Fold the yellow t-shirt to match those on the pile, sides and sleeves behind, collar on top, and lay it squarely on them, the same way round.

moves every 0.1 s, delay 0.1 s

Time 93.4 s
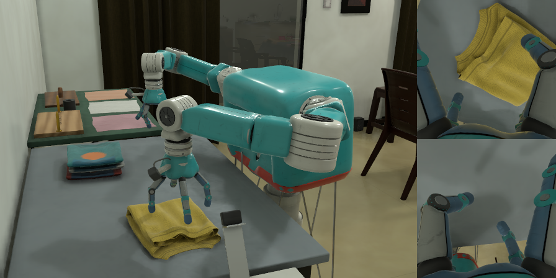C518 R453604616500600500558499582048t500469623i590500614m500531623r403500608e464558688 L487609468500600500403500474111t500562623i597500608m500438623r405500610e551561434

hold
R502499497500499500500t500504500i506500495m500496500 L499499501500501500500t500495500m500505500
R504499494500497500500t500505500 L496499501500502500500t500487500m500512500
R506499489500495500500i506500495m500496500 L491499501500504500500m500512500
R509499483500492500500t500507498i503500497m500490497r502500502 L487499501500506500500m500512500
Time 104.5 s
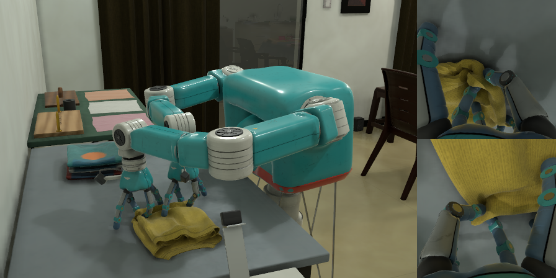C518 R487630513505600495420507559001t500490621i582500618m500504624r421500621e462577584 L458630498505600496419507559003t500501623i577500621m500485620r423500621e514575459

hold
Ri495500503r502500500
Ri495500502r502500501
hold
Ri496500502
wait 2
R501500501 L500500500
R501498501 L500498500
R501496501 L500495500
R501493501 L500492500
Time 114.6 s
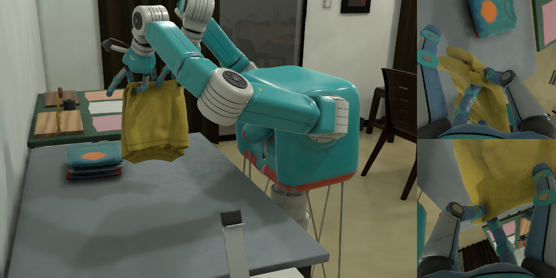C518 R482554553470593521430464562000t500492620i575500622m500504624r424500622e488509612 L451554541467582546435445553002t500502623i575500622m500487619r424500622e512548470

L500499500 B465497421
R502498501 L501498501 B463496411
R501498501 B462495403
R500499501t500523483 L500499501 B462494401
B464492404
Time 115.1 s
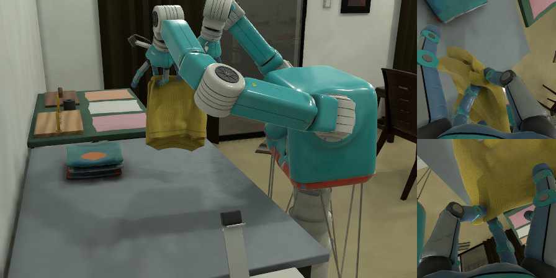C518 R497554575476593527446464576000t500492620i575500622m500504624r424500622e515509631 L465555570478582552449445566002t500502623i575500622m500487619r424500622e509548487

B468490410
B473488417
B479486426
B485485438
B492483450
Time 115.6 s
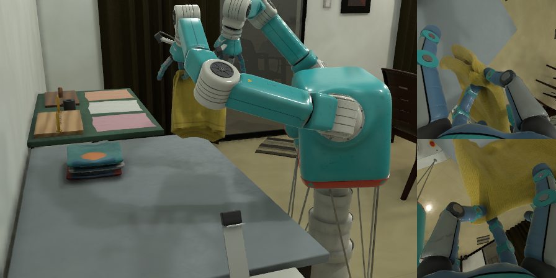C518 R513554591481593531462464585000t500492620i575500622m500505624r424500622e544509643 L481554593488582556463444575002t500502623i575500622m500487619r424500622e507548504

R500499499 L500499499 B498482462
B502481473
L499499498 B503480474
B502479469
B502478460
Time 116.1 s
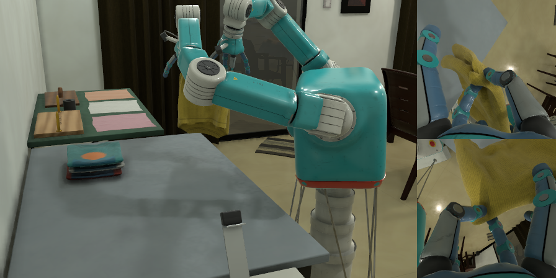C518 R516555601486593533473464589000t500492620i575500622m500505624r424500622e554509648 L484555606495582557473444579002t500502623i575500622m500487619r424500622e500548515

L502498500 B502477446
B503475440
R500499501 B503473435
L501499501 B503471438
B502468441
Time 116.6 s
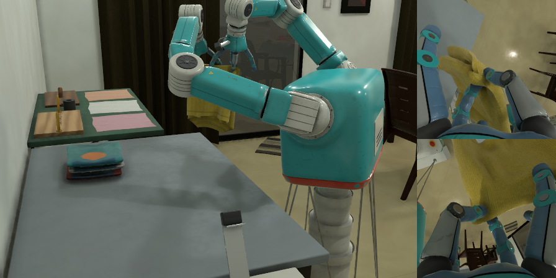C518 R522555620494593536496464593000t500492620i575500622m500505624r424500622e570509656 L492555633509582556493445583002t500502623i575500622m500487619r424500622e486548538

B502465441
B502463443
B502460453
B502457467
B501455480
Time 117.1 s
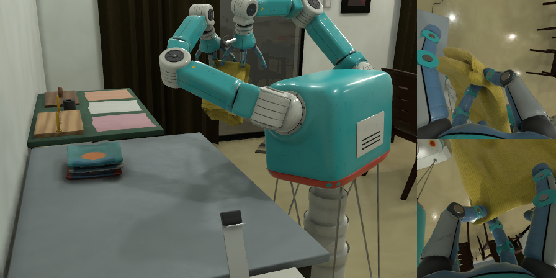C518 R532554639504593536520464591000t500493620i575500622m500505625r424500622e588509661 L507555660524582552515445582002t500502623i575500622m500487619r424500622e476548570

B500453493
L500497497 B499452497
B502452502
B512452503
L499501502 B527452514
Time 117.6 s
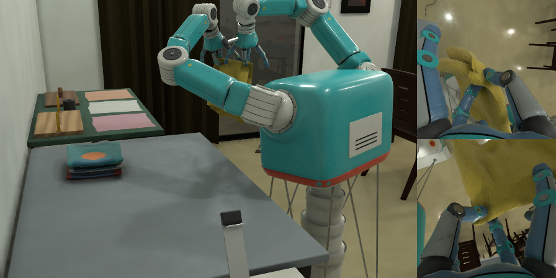C518 R535554644506593536526464589000t500493620i575500622m500505625r424500622e593509663 L511554666527582550520444581002t500502623i575500622m500487619r424500622e474548581

B539453518
R497500501 B547454520
B552455521
B551456522
B544456522
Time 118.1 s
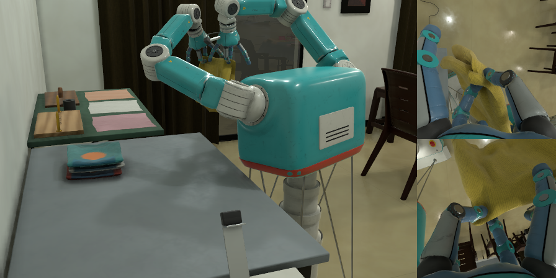C518 R517554664506593536527464589000t500493620i575500622m500505625r424500622e578509680 L494555687527582550521444580002t500502623i575500622m500487619r424500622e458548600

L501498498 B534457523
B521457523
B508457525
B501457531
B500458530
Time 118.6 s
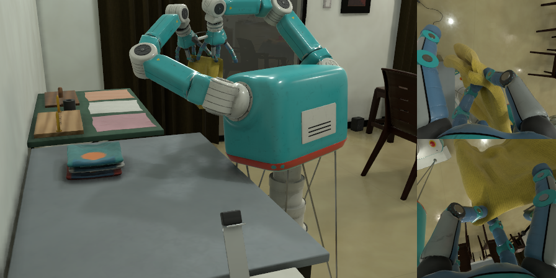C518 R507554672505593536524464590000t500493620i575500622m500505625r424500622e566509692 L482555694526582550518445581002t500502623i575500622m500487619r424500622e447548610

B500460525
B501460539
B503461550
R500498496 L500497497 B504463557
L501499500 B505464574
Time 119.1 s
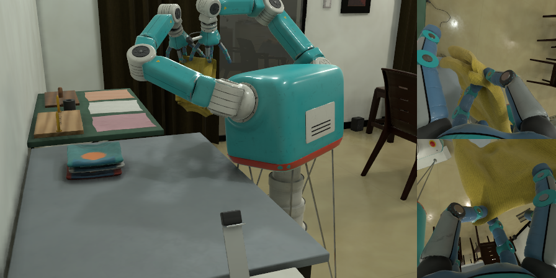C518 R500554668502593536516464592000t500493620i575500622m500505625r424500622e558509693 L474555687521582553511444582002t500502623i575500622m500487619r424500622e447548601

B505467581
B506469585
R501498500500499500500 B507472586
L500499500 B509475592
R499499499 L499499498500499500500 B510478597
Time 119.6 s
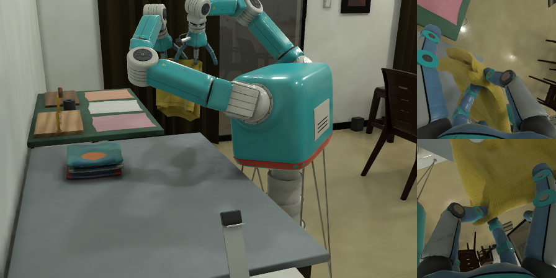C518 R486554653493593535492464593000t500493620i575500622m500505625r424500622e537509692 L456555665507582556490444583002t500502623i575500622m500487619r424500622e451548576

B510481602
R501499499 B511484600
B511488593
B512491591
L500498499 B512494587
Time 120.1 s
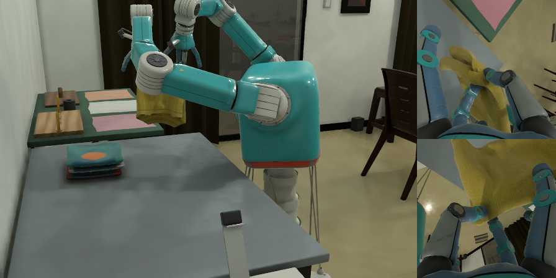C518 R474555630482593531463464586000t500493620i575500622m500505625r424500622e510509683 L441555632489582556464444575002t500502623i575500622m500487619r424500622e464548546

B512497581
B512500574
B512502566
B511505558
L500499501 B510507547
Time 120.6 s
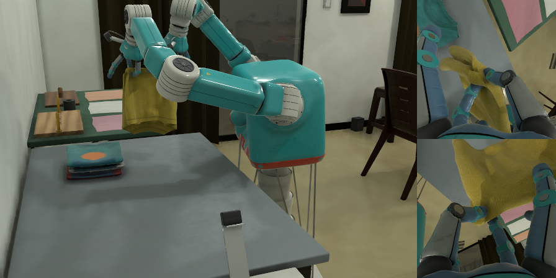C518 R468554608474593526442464573000t500493619i575500622m500505625r424500622e489509668 L436555601475582551446444563002t500502623i575500622m500487619r424500622e482548524

B508509535
B506511525
B504512516
R502498501 L502498501 B502513508
B502514503
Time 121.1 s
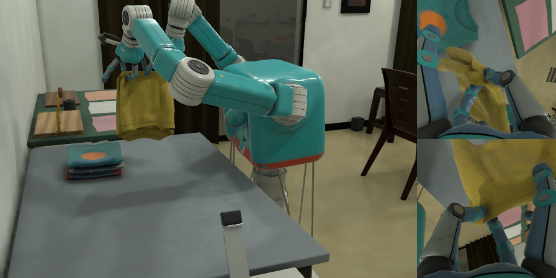C518 R466555598472593522434464565000t500493619i575500622m500505625r424500622e478509659 L435555588469582548438444556002t500502623i575500622m500487619r424500622e492548515

B509514502
B516514499
R497500498500501500500 B516514487
hold
hold
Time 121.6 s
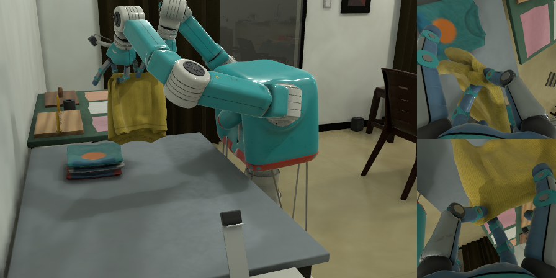C518 R459555593471593522432464564000t500493619i575500622m500505625r424500622e470509654 L428555582468582547436445554002t500502623i575500622m500487619r424500622e490548511

hold
L500498498500500500500
hold
hold
hold
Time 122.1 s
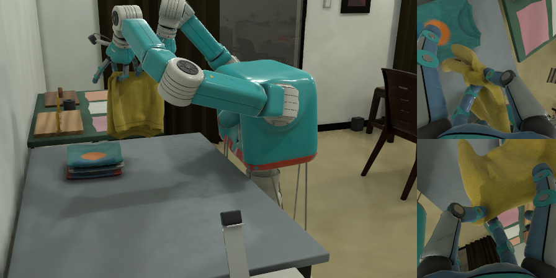C518 R459555596472593522434464566000t500493619i575500622m500505625r424500622e472509657 L428555586469583547438445556002t500502623i575500622m500487619r424500622e485548513

hold
hold
hold
B500500500
hold
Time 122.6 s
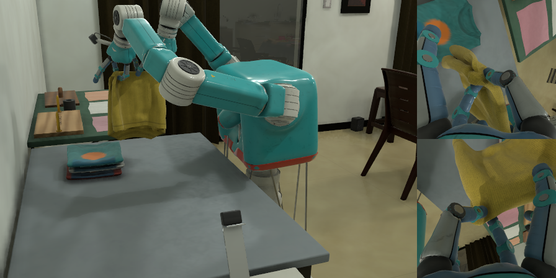C518 R460554596471593522434464566000t500493619i575500622m500505625r424500622e472509656 L429554586469582547438445556002t500502623i575500622m500487619r424500622e486547513

hold
hold
L502498501
hold
hold
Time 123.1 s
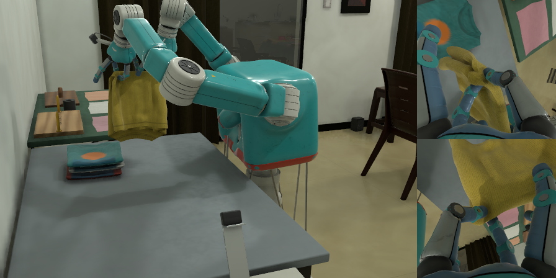C518 R460554596471593522434464566000t500493619i575500622m500505625r424500622e472509656 L429554586469582547438445556002t500502623i575500622m500487619r424500622e486547513

hold
hold
hold
hold
hold
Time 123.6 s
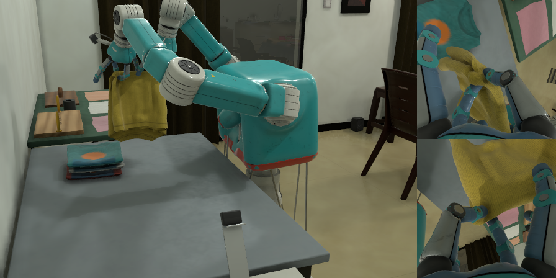C518 R460554596471593522434464566000t500493619i575500622m500505625r424500622e472509656 L429555586469582547438445556002t500502623i575500622m500487619r424500622e486547513

hold
hold
hold
hold
hold
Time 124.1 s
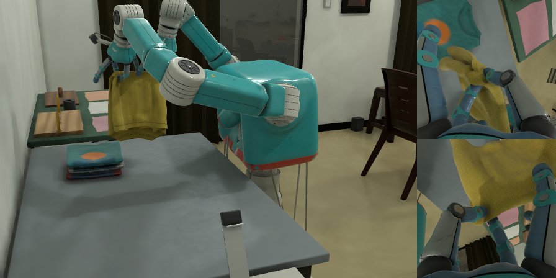C518 R460554596471593522434464566000t500493619i575500622m500505625r424500622e472509656 L429555586469582547438445556002t500502623i575500622m500487619r424500622e486547513

hold
hold
hold
hold
hold
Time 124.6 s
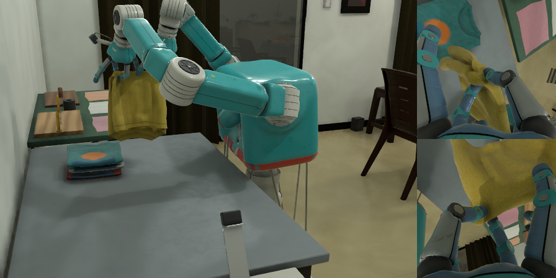C518 R460554596471593522434464566000t500493619i575500622m500505625r424500622e472509656 L429555586469582547438445556002t500502623i575500622m500487619r424500622e486547513

hold
hold
R500499501 L500498501
R499499502 L499499502
R498498503 L497499503501500501500
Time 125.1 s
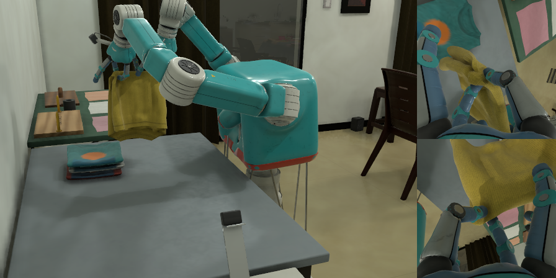C518 R460554596471593522434464566000t500493619i575500622m500505625r424500622e472509657 L429554586469582547438445556002t500502623i575500622m500487619r424500622e486547513

R496498503501500500500 L496498503
R495499503 L495498503501500501500
R494499504501500501500 L494499505501500502500
R492499506501500501500 L492499506501500502500
R491499506501500501500 L491499506502499502500
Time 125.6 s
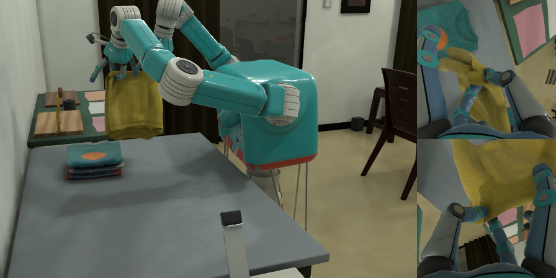C518 R456554598471593524434463566000t500493619i575500622m500505625r424500622e471509658 L425555588467581549440442555002t500502623i575500622m500487619r424500622e485548515

R491499506502501501500 L490499506502499502500
R490498506e502497502 L490499507502500502500
R489498507502500501500e505494503 L490498508502500503500
R489498508e503496504 L489499508502500503500
R489499507501500501500 L489499507502500502500
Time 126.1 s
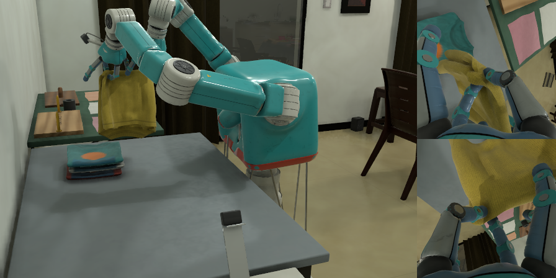C518 R450554601470591527435460565000t500493619i575500622m500505625r424500622e471509659 L419555592464578552442438553002t500502623i575500622m500487619r424500622e483549519

R489499507502500501500 L488499507503499502500
R489499507 L489499508503499503500
R489498507502501501500 L489499508502500503500
R489499507 L489499507502500503500
R490499507501500501500 L489499507502500503500
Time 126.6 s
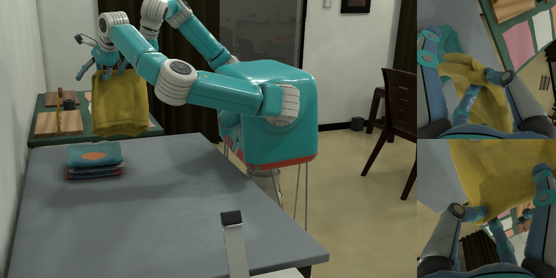C518 R443554605469590530437457564000t500493619i575500622m500505625r424500622e469509661 L412555596460574555445433550002t500502623i575500622m500487619r424500622e481550524

R490499506502500501500 L490499506502499502500
R491499506 L491498507502499502500
R492499505 L491499505502500502500
R491499505501500501500 L491499505502500502500
R490500505502500501500 L491499506502499503500
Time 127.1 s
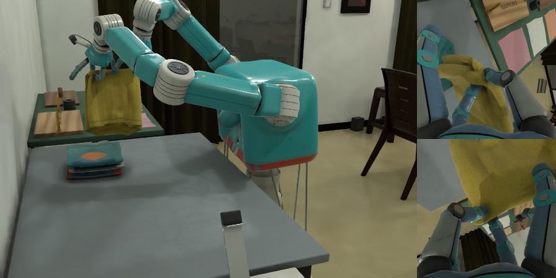C518 R437555608468589532437455563000t500493619i575500622m500505625r424500622e467510662 L406555599458570557447429547002t500502623i575500622m500487619r424500622e479551528

R491500506502500501500e502498500 L491499506502499503500
R491500506502500501500e504496500 L490500507503500503500
R490499506502500501500e502498500 L490500507503500503500
R489500506e500500500 L489501506502499502500
R490500506501500501500e498502501 L489501507502500502500
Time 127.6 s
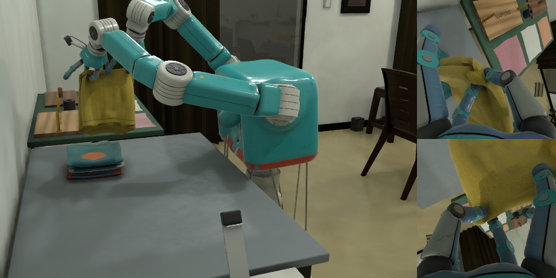C518 R431555611467588535438452562000t500493619i575500622m500505625r424500622e468510662 L400555602454565560451425543002t500502623i575500622m500487619r424500622e478552532

R490500507502500501500 L490500507502500503500
R490500507502500501500 L491501507502499503500
R490501506 L490501506503499503500
R491501505501501501500 L490501506503500503500
R492500505502500501500 L491500506502500502500
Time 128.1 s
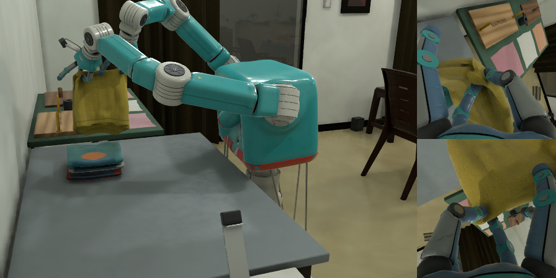C518 R425557614466586537439450561000t500493619i575500622m500505625r424500622e466512663 L393557606451560563454421540002t500502623i575500622m500487619r424500622e477553538

R492500505502500501500 L492500505501500502500
R493500505 L494500505502500502500
R494500504501500501500 L494500504502499502500
R495500503 L495500503501499502500
R497499503 L496499503501500502500
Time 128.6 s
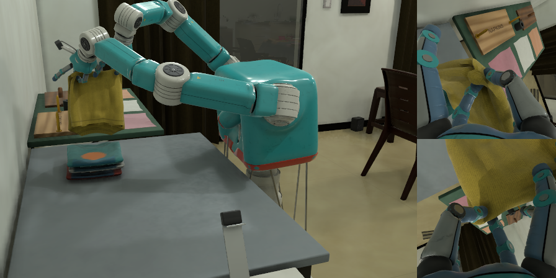C518 R420557617465585540440447560000t500493619i575500622m500505625r424500622e465513663 L389558608448557564456418537002t500502623i575500622m500487619r424500622e476554543

R498499502 L498498502
R499499501 L499498502
hold
hold
hold
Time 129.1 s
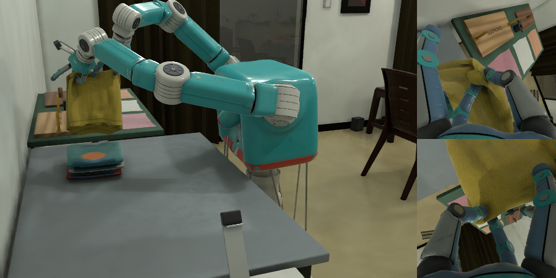C518 R419558617465585540440447560000t500493619i575500622m500505625r424500622e464513664 L387558609448556565457417537002t500502623i575500622m500487619r424500622e476554545

hold
hold
hold
hold
hold
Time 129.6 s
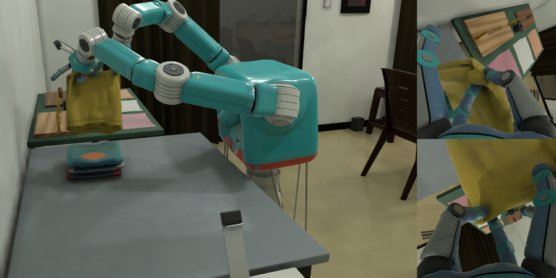C518 R419558617465585540440447560000t500493619i575500622m500505625r424500622e464513664 L387558609448556565457417537002t500502623i575500622m500487619r424500622e476554545

hold
hold
hold
hold
hold
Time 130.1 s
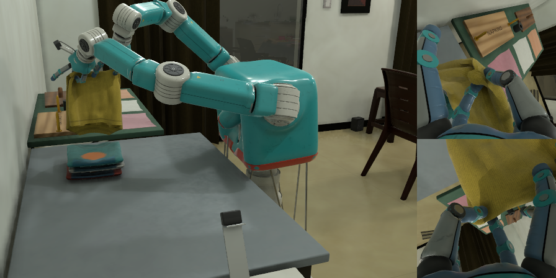C518 R419558617465585540440447560000t500493619i575500622m500505625r424500622e464513664 L387558609448556565457417537002t500502623i575500622m500487619r424500622e476554545

hold
Re497503501
Re493507502
R501499501e490509503
L501499500
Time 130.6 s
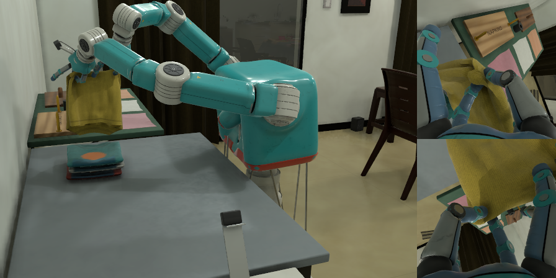C518 R419558617465585540440447560000t500493619i575500622m500505625r424500622e463515664 L387558609448556565457417537002t500502623i575500622m500487619r424500622e476554545

R501500501501500500500 L500501501501500501500
R499502501e502498497 L499502501
R498504501e503497497 L498504501501500502500
R499504501500501501500e501499498 L498505501
R499505500e499502499 L498506500
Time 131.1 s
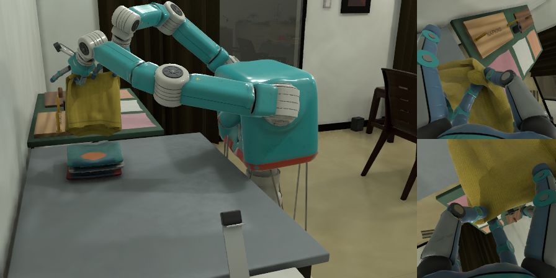C518 R418560618465584541440447559000t500493619i575500622m500505625r424500622e462515664 L387560609447554565459416536002t500502623i575500622m500487619r424500622e476556544

R499506499e498503499 L499506499
R500507497499500500500e498503498 L500506498
R501507494 L501506494
R503508493499500500500 L502508492
R503509491498499500500 L503509490
